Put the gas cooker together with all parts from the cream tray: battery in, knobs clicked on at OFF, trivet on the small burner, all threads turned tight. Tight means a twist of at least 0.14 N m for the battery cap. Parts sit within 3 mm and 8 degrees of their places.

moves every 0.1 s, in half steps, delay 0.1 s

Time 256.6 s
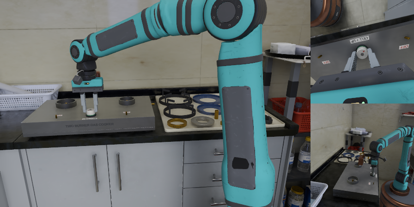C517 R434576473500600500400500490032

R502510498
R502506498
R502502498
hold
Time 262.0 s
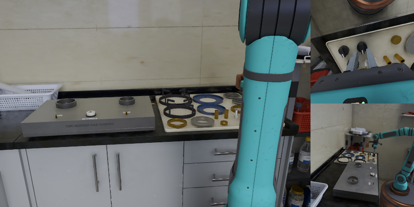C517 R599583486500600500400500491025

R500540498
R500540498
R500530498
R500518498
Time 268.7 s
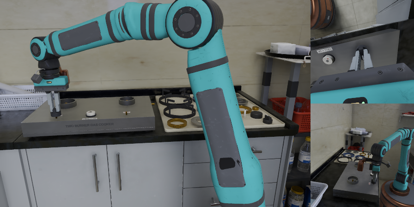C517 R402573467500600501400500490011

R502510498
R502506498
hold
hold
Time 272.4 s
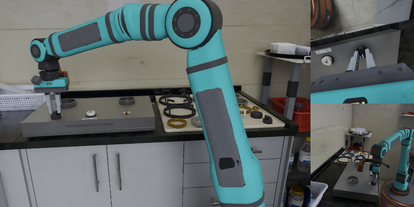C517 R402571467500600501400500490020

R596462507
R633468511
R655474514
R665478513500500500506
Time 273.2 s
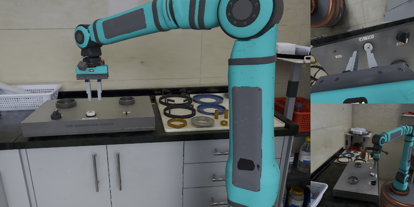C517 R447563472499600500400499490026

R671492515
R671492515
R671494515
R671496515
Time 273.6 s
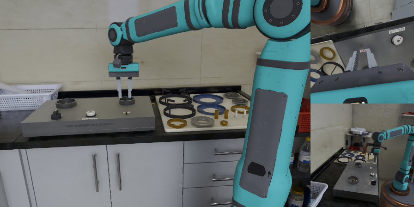C517 R476562474499600500400499490026

R671498515
R671498513502502498500
R669500515
R669500515
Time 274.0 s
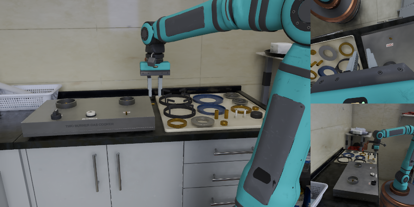C517 R501562477499600500400499490026

R669502515
R669504515
R669506515
R665508515
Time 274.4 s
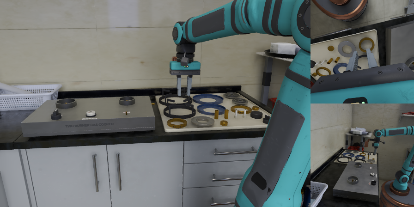C517 R533562480498600500400498491026

R663508515
R663510513
R665514515
R667518515
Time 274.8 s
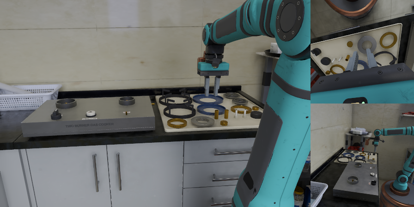C517 R557564482498600501400498491026

R669522515
R669526515
R667534515
R663542515
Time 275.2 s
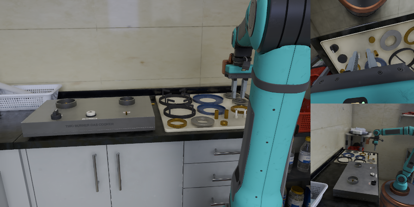C517 R589568485498600501400498491026

R647552512
R625560511
R589558507
R554552505
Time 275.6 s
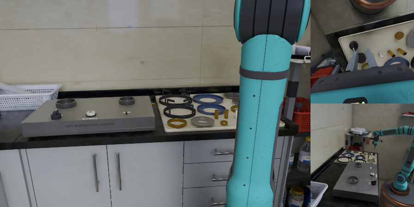C517 R613577487499600501400499491026

R524534501
R508518500
hold
R500498500500502498500
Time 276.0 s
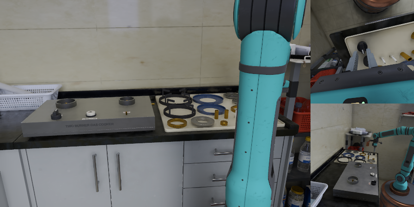C517 R617583488499600501400499491026

hold
hold
R500498498
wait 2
R498498498
hold
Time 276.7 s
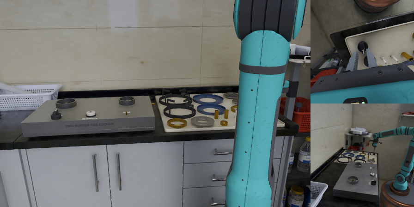C517 R617583488500600500400500492026

hold
R498498498
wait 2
R498512498500502500500
R498528496
R498540496500504500500
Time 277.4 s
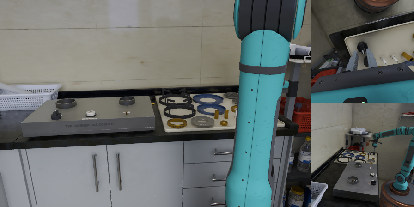C517 R617585488500600500400500493026

R498542498500502500500
R498530498
R498518498
hold
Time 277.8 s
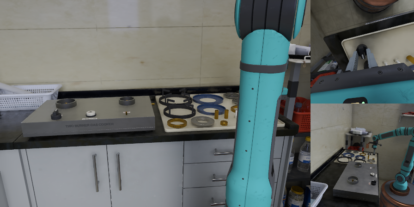C517 R617591488500600500400500493026

hold
hold
R500498498500500500474
hold
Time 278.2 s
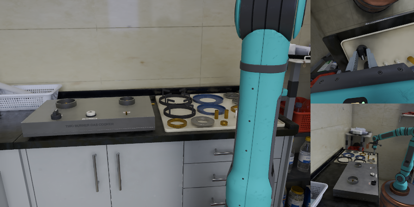C517 R617592488500600500400500493013

hold
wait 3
R496476498
R488454497
R454430494
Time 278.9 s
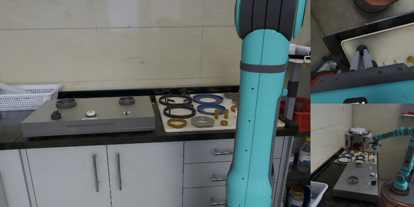C517 R617590488500600500400500493011

R417420490
R379422488
R359434485
R347450482500498502500
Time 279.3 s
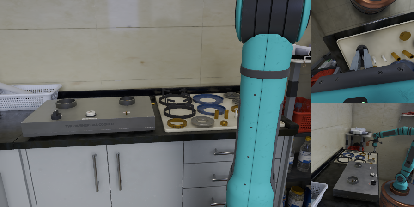C517 R605579487501600500400501493011

R341460482
R339468482
R337472483
R337476483
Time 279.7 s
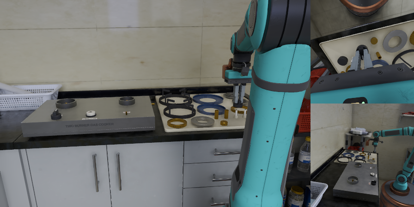C517 R579571484501600500400501492011

R337478483
R337482483500498502500
R337484483
R337488481
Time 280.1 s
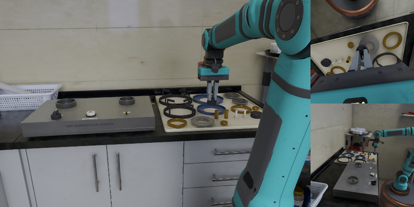C517 R548567481501600500400501492011

R335490481
R335492483
R335492483
R335496483
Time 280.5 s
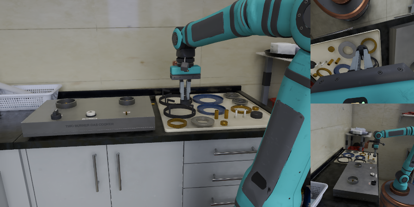C517 R520566479501600501400501491011

R335498483500498504500
R335502483
R339506482
R353510484
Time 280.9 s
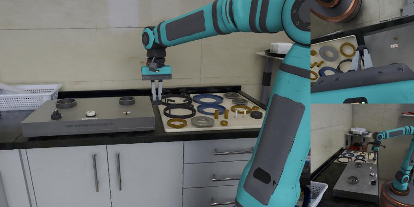C517 R493566476501600501400501491011

R371512487
R405516489
R436516493
R466512496
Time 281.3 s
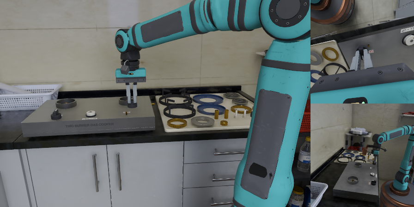C517 R472568474500600501400500491011

hold
hold
hold
hold
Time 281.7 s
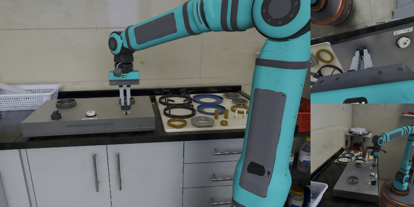C517 R469569474500600501400500491011

hold
hold
R504498500
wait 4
R502502498
R502506498
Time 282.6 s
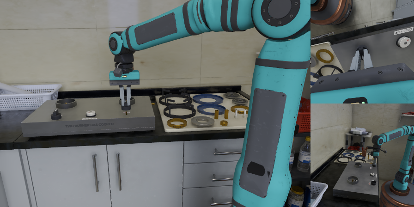C517 R469569474500600501400500491011

R502510498
R502512498
R502512498
R502510498500498500500
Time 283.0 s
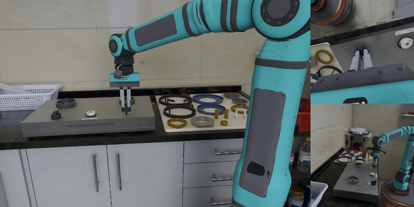C517 R469572474500600501400500491011

R502510500
R502510500
R502510500500500500500
R502510498
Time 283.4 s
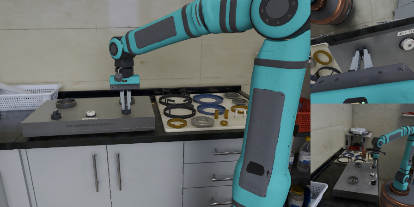C517 R469574474500600500401500490011

hold
hold
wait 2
R502508498
R502516498
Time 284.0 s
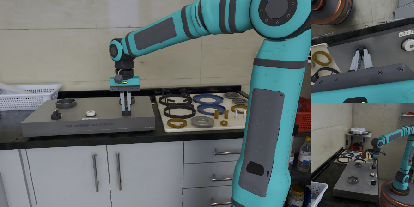C517 R469575474500600500401500490011

R502524498
R502530498
R502530500
R502528500
R502518500
R502508500
R502500500
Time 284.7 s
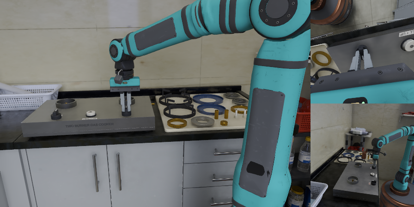C517 R469576474500600500401500490011

R502494500
hold
hold
hold
R502496498
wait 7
R502498498500500500510
R502498498500500500509
hold
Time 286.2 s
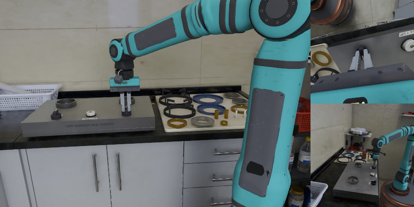C517 R469575474500600500401500490021

hold
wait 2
R502476500
R506456502
R523446515
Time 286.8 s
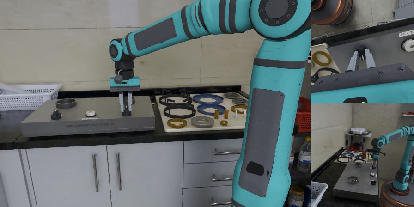C517 R469574474500600500401500490020

R544450534
R577460562
R603468585
R623476598
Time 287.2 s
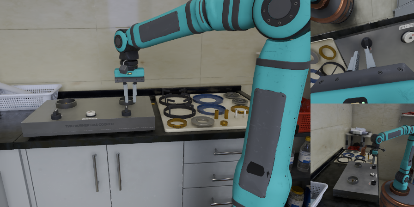C517 R477566481500600500401500490020

R630482603
R634488605
R634492607
R634494607
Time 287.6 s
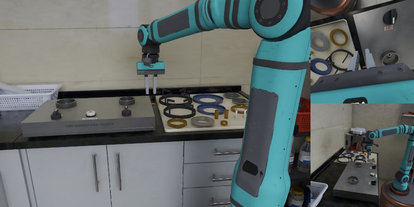C517 R499563498499600500401499490020

R634496607
R636500607
R636502607
R636506607
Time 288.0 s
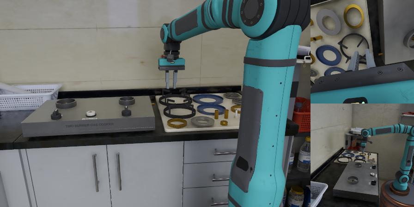C517 R521563517499600500401499490020

R634508607
R634510607
R632514607
R632518607
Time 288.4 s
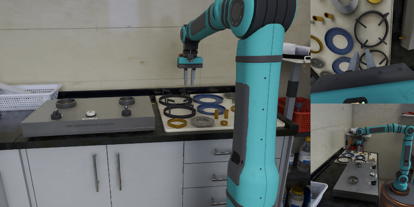C517 R541564533499600500401499490020

R632522607
R632526607
R630532607
R628544603
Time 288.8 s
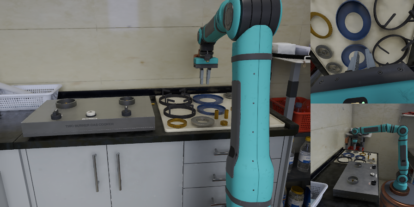C517 R566569554499600500401499490020

R623554600
R607566587
R586572570
R554566545
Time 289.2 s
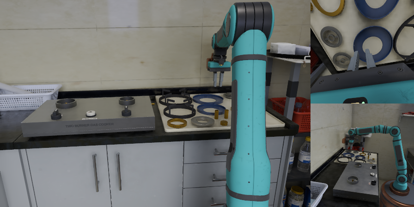C517 R586578570499600500401499490020

R529554524
R511532509
hold
hold
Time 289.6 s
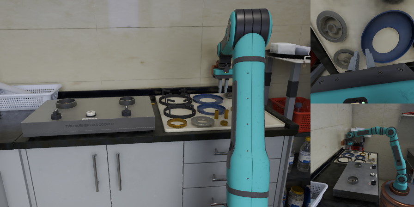C517 R592587575499600500401499490020

hold
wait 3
R494496496
hold
hold
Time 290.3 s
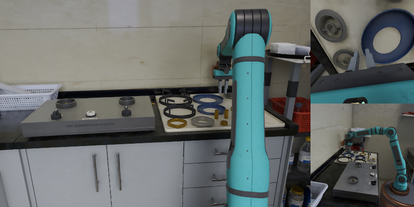C517 R591587575500600500401500490020

hold
hold
R500510496
R500524494
R502536496
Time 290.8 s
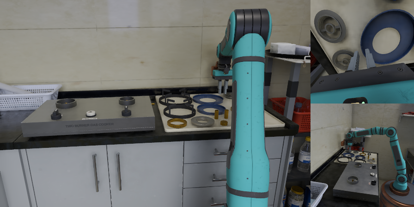C517 R591588575500600500401500490020

R500538498
R500528498
R498516498
hold
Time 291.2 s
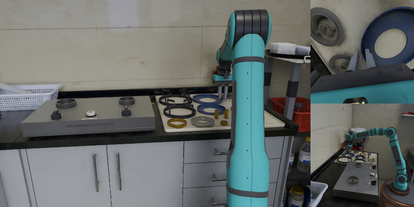C517 R591595574500600500401500490020

R498500498
R500498498500500500480
hold
hold
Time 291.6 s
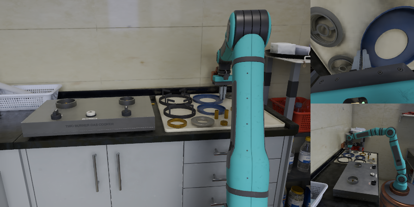C517 R592595574500600500401500490003

hold
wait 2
R498476498
R498450498
R498416498
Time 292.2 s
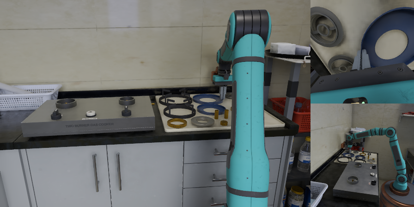C517 R592594574500600500401500490003

R492396494
R467392486
R437402473
R400420461
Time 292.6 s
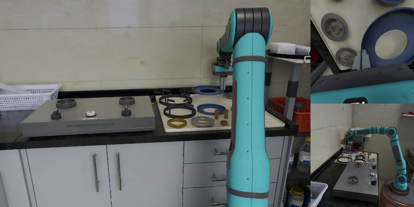C517 R590579574500600500401500490003

R375436450
R359452445
R353462442
R349470440
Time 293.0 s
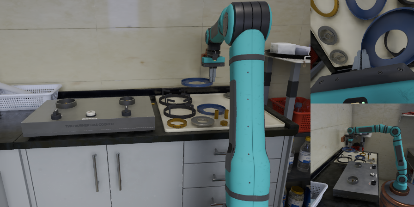C517 R568567565501600500401501490003

R349474440
R349480440
R349482440
R349486440
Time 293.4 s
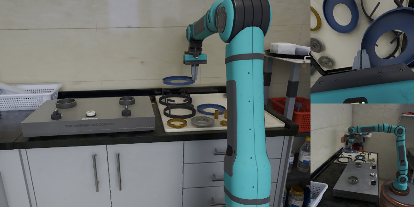C517 R543563555501600500401501490003

R349488440
R349490442
R349492440
R349494440
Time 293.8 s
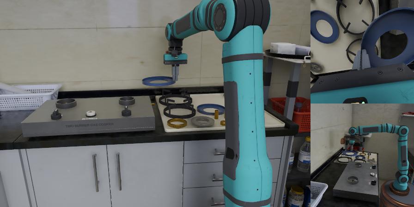C517 R517562546501600500401501490003

R349496440
R349498442
R349498442
R347500442
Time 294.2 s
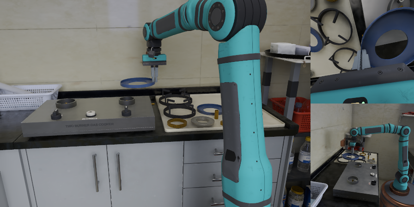C517 R494561537501600501401501490003

R349502440
R349504440
R349506440
R349508442
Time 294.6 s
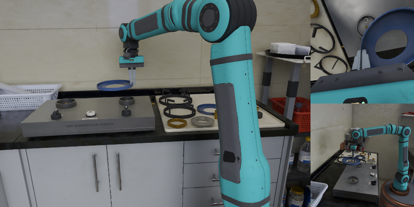C517 R465562526501600501401501490003

R351512442
R351514442
R355518442
R367522447
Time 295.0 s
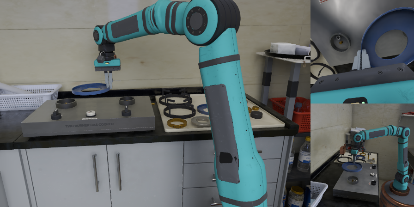C517 R442564517501600501401501490003

R388526456
R418526468
R447526479
R473516489
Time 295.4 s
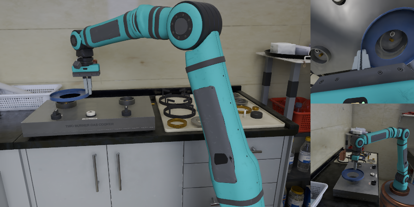C517 R421569509501600500401501490003

hold
hold
hold
hold
hold
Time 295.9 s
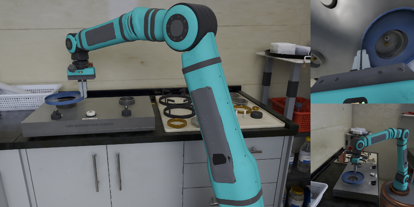C517 R418571508500600500401500490003

R504496498500500502500
R506496500
hold
hold
R502496498
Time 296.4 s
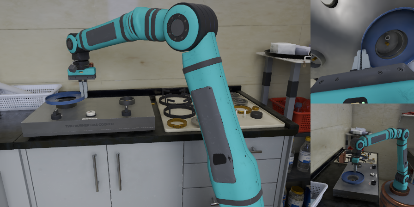C517 R419571508500600500401500490003

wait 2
R502498498
R502502498504500502500
R502506498
R502508498
R502510498
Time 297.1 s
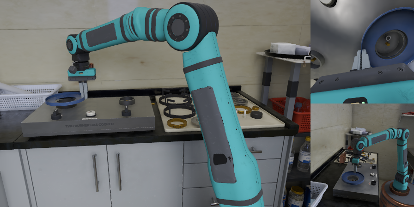C517 R419572508499600502401500490003

R502510500
R502510498
R502508498
R502508498
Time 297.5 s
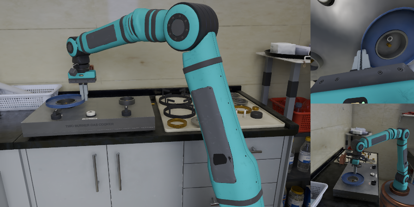C517 R419575508500600502401500490003

R500508500
R500508500
R502510500
R502510498
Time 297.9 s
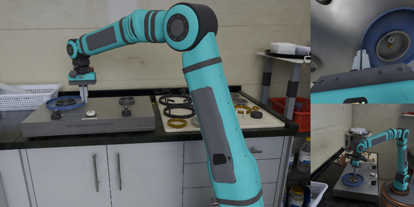C517 R419577508499600502401500490003

R502510498
R502506498
R502502498
hold
